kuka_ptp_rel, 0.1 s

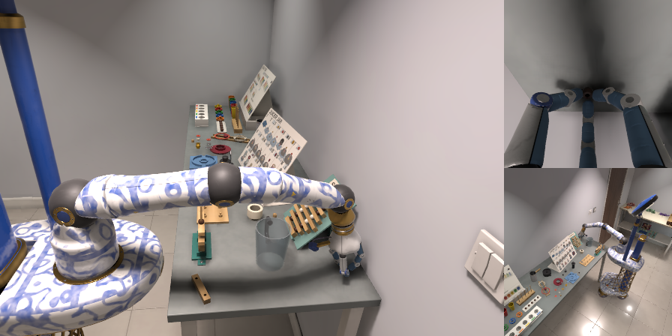R joints 13 73 39 47 -45 55 -42, 760 7 16, 26 -1 -97, 48 87 12, 13, tips 0 -18 145, 13 9 144, -9 6 143. Torso joints 572. Base. Camera 340 -676 701, 15 88 -45, 99 -14 5

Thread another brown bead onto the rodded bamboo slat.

PTP_REL {A1 1.04, A2 -1.18, A3 -0.09, A4 2.66, A5 -0.17, A6 -0.99, A7 0.76}
GRIP(0.1)
